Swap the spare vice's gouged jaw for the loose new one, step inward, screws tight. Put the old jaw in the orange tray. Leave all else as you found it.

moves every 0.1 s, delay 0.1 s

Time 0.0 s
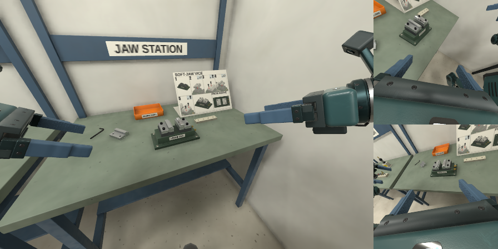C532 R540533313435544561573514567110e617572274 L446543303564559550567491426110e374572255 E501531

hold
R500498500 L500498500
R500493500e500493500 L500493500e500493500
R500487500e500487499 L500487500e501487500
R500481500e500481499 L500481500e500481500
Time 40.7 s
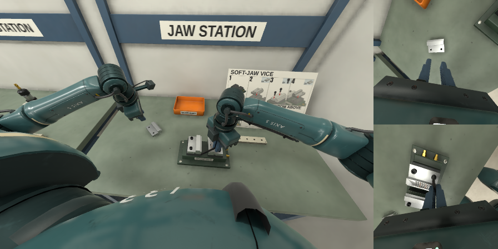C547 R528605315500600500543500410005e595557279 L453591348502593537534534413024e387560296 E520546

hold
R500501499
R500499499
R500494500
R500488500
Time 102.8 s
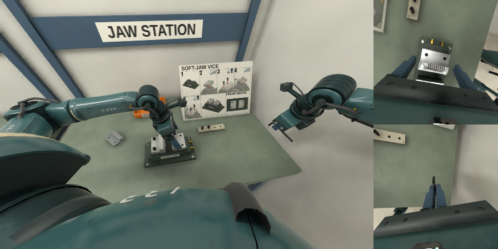C547 R586591331510593536586474545005e625541249 L491607331534594506519500402094e400560310 E520546

L500514500
L500511499
L500507500
L500503500
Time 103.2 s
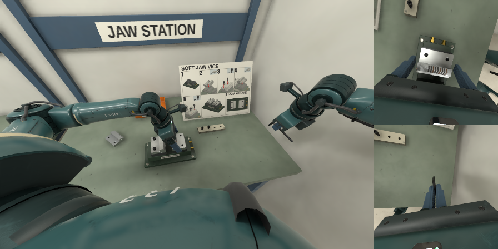C547 R586591331510593536586474545005e625541249 L491613331534594506519500402094e400562309 E520546

L500501500
L500500500500500500460
L500500500500500500460
L500500500500500500460
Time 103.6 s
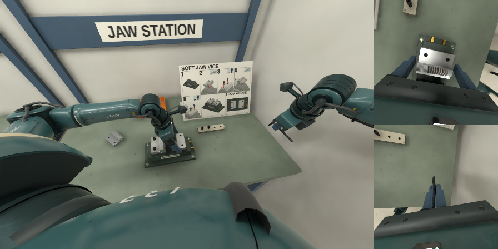C547 R586591331510593536586474545005e625541249 L491613331534594506519500402086e400562309 E520546

L500500500500500500460
L500500500500500500490
L500500500500500500490
L500500500500500500490
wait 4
L500499500
L500497500
L500492500
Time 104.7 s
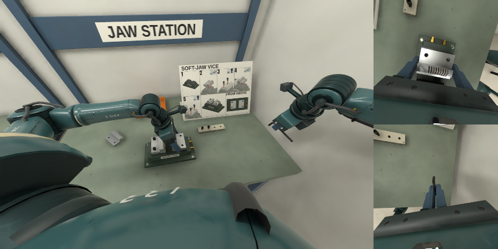C547 R586591331510593536586474545005e625541249 L491613331534594506519500402080e400562309 E520546

L499486501500499500500
L497479504500498500500
L494475509500496500500
L488476520500492501500
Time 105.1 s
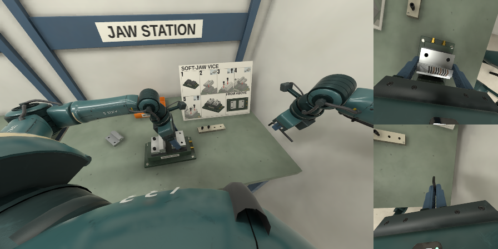C547 R586591331510593536586474545005e625541249 L490608332533594507520500402080e399560310 E520546

L481481530499488502500
L475488539499484502500
L472495544500483502500
L470501547500482501500
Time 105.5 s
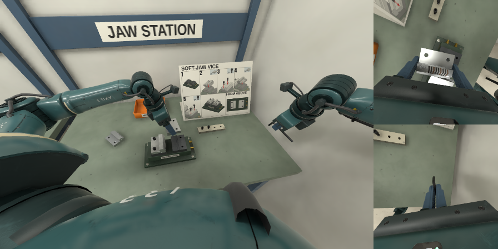C547 R586591331510593536586474545005e625541249 L481600346529595512540499408080e397556309 E520546

L469505548500482501500
L470509547500482501500
L471510546501482501500
L471511546501482501500
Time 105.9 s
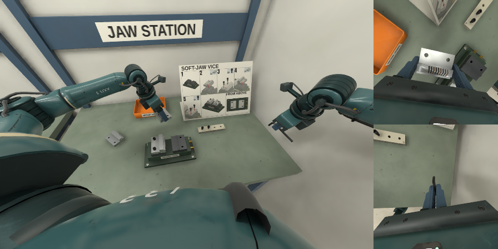C547 R586591331510593536586474545005e625541249 L469602364525595517560499420080e397556309 E520546

L471512546501482500500
L472512547502482500500
L471511547502482500500
L472511545503483500500
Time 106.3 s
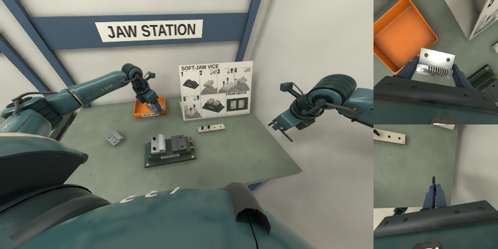C547 R586591331510593536586474545005e625541249 L455608387518595525581500442080e402558313 E520546

L473511544503483499500
L477511538502485499500
L482511530502489500500
L489509519502493500500
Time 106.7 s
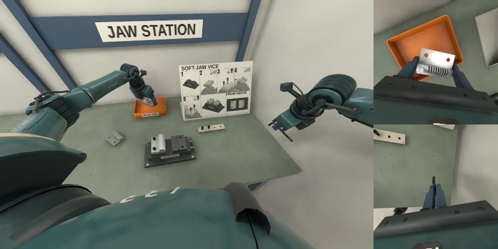C547 R586591331510593536586474545005e625541249 L444612402514595530592499461080e409560317 E520546

L495506509
L499503503501499500500
hold
hold
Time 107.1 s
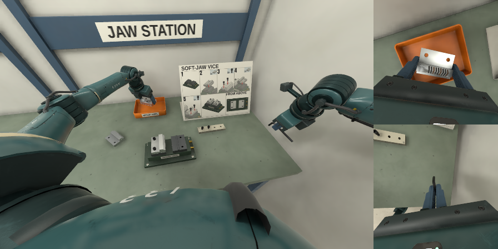C547 R586591331510593536586474545005e625541249 L441615408512594532594500467080e412561319 E520546

L501499500
hold
hold
L501503500
L501508501
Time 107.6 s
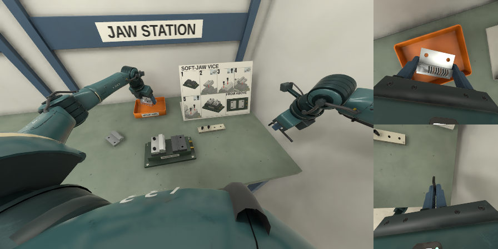C547 R586591331510593536586474545005e625541249 L441616408512594532594500467080e412561319 E520546

L502516501
L502522502
L502523502
L502519501
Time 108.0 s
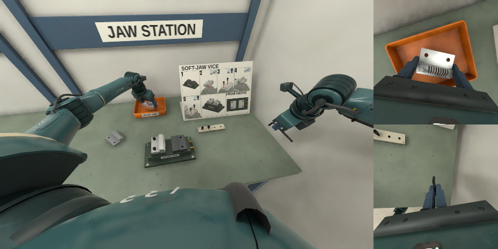C547 R586591331510593536586474545005e625541249 L442624408511594532594500467080e415563319 E520546

L501514500
L501509500
L500504500
L500503500
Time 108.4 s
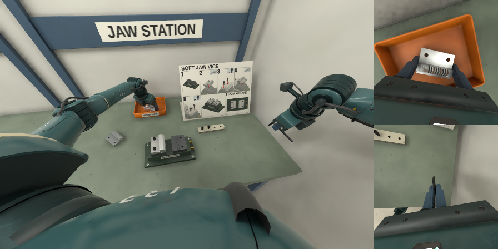C547 R586591331510593536586474545005e625541250 L442629409512594532594500467080e417566320 E520546

hold
hold
L500500500500500500500
hold
hold
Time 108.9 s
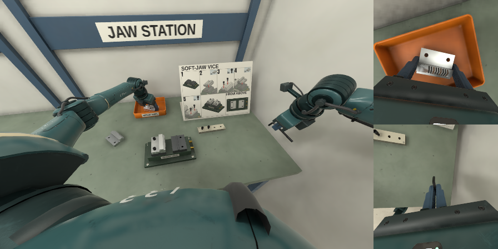C547 R586591331510593536586474545005e625541250 L442629409512594532594499467080e417566320 E520546

hold
L500499500
hold
hold
hold
L500500500500500500514
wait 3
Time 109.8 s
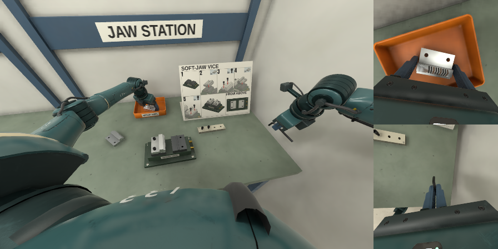C547 R586591331510593536586474545005e625541250 L442629409512594532594499467091e417566320 E520546

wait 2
L499499500
L499496500
L499489500500499501500
L500482499
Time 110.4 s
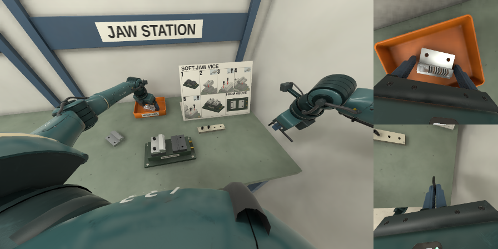C547 R586591331510593536586474545005e625541249 L442628409512594532594499467094e417565319 E520546

L498477497500498500500
L495475492499495500490
L490477484498488500500
L485481474497482500500
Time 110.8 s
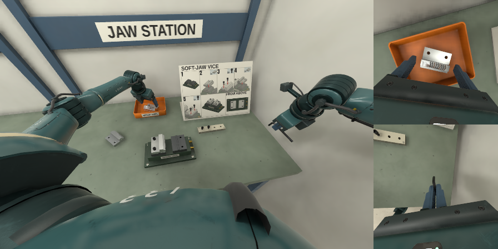C547 R586591331510593536586474545005e625541249 L441617406509594532596500473088e410561317 E520546

L479489464497478500500
L476494457497475500500
L473499453497472500500
L473501453498472500500
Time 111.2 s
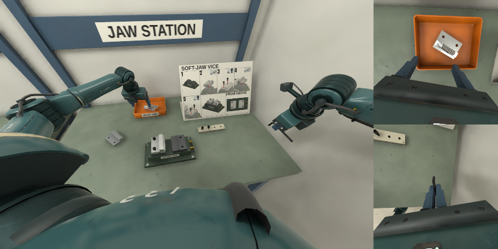C547 R586591331510593536586474545005e625541249 L433613393500595530600500503084e399558310 E520546

L472501451499472500500
L473501452499472500500
L473502451500472501500
L473503452501473501500
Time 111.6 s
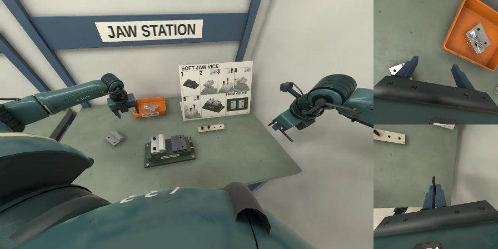C547 R586591331510593536586474545005e625541249 L420613370486596526588500548084e383549294 E520546

L474505454501473501500
L476508459501476502500
L482511468501481502500
L488512477501487501500
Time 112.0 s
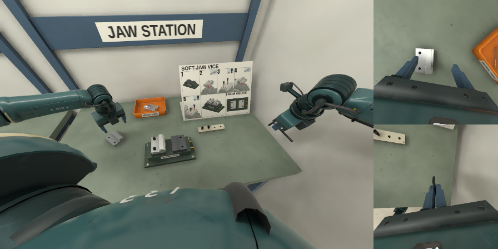C547 R586591331510593536586474545005e625541250 L410614353475594522567500574084e378542285 E520546

L494510488501493500500
L497508496
L499505499
L500502500
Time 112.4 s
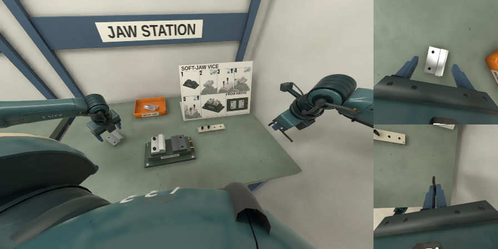C547 R586591331510593536586474545005e625541249 L407619347472594520557499582084e377540283 E520546

hold
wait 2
L501503502
L501506504
L500511504500501500500
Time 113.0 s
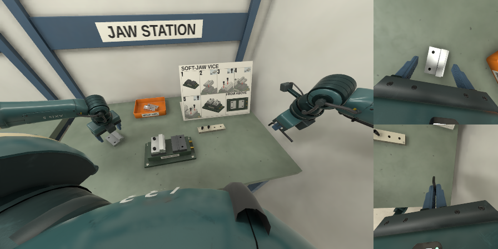C547 R586591331510593536586474545005e625541250 L407620347472594520557500582084e377540283 E520546

L500514503
L500516501
L500516500
L500513500
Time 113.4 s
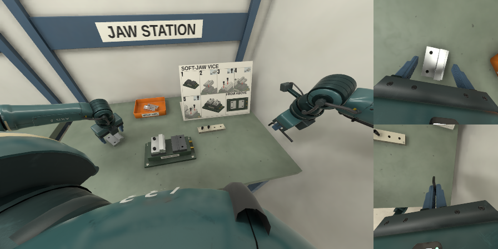C547 R586591331510593536586474545005e625541249 L407626348472594520558500581084e378544286 E520546

L500509500
hold
hold
hold
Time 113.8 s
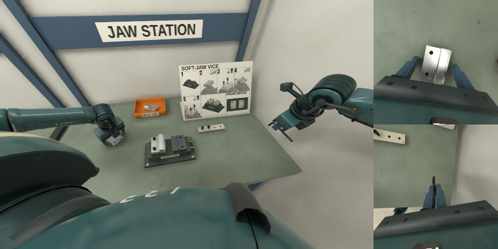C547 R586591331510593536586474545005e625541249 L407629348472594520558500582084e379545286 E520546

L500500500500500500460
L500500500500500500460
L500500500500500500460
L500500500500500500460
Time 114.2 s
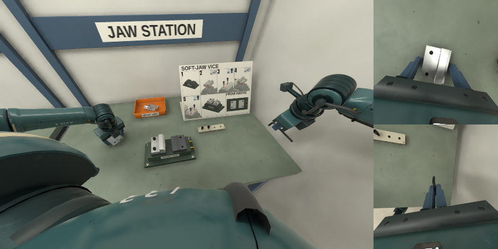C547 R586591331510593536586474545005e625541249 L407629348472594520558500582063e379545286 E520546

L500500500500500500460
L501500500500500500490
L501500500500500500490
L500500500500500500490
L500500500
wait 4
L500497500
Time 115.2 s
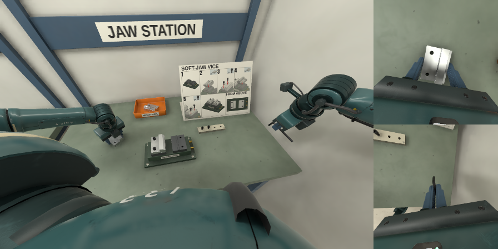C547 R586591331510593536586474545005e625541249 L407629348472594520558500582057e379545286 E520546

L500494500500501500500
L502488500499503500500
L505483499497507501500
L511480498493515502500
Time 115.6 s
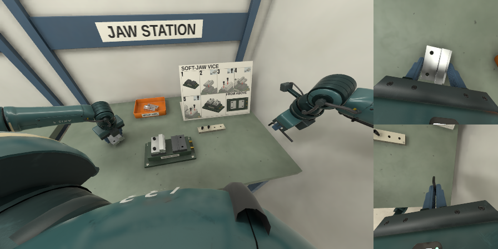C547 R586591331510593536586474545005e625541249 L408625348473594519562502578057e378543285 E520546

L516480497491522502500
L520482496488528502500
L523483496487532502500
L525484496487534502500
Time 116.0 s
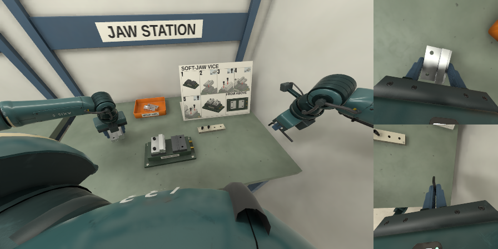C547 R586591331510593536586474545005e625541249 L415618346476596514584513552057e379544286 E520546

L524484495487535501500
L524484495487535501500
L524483496488535500500
L524484495488535499500
